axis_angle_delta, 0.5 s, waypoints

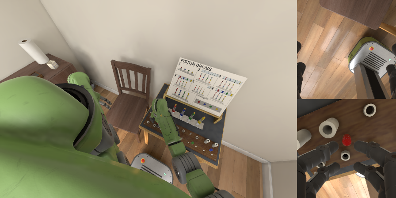R 392 123 46, 0 0 -100, -33 -95 0, 21, tips 19 -19 147, 18 19 147, -18 18 147, -18 -18 147. L 259 504 185, 0 0 -100, 51 -86 0, 126, tips 18 74 147, 18 -74 147, -18 -74 147, -18 74 147. Base. Camera 94 35 828, 49 26 -84, 47 -88 0

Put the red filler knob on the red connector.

right position: 0.1 -0.1 -1.2; rotation: 0.84 -0.48 0.26 0.3; gripper: 2.1; index: 0.0 0.1 0.0; middle: 0.0 -0.1 0.0; ring: 0.0 0.0 0.0
left position: 0.0 0.0 0.0
base: 0.0 0.0 0.0
